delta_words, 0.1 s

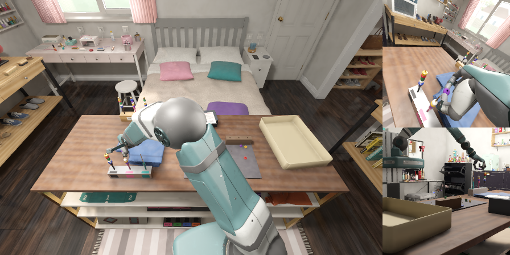R -326 659 478, -23 97 -12, -46 0 89, 4, tips 18 33 107, 19 59 108, 7 45 64. Base. Head -8 47. Camera 1680, 0 72 70, 100 0 0

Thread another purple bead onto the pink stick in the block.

R left 2 down 4 near 5 ccw 1 close 3t500501499i501496498m500500500 B500500500
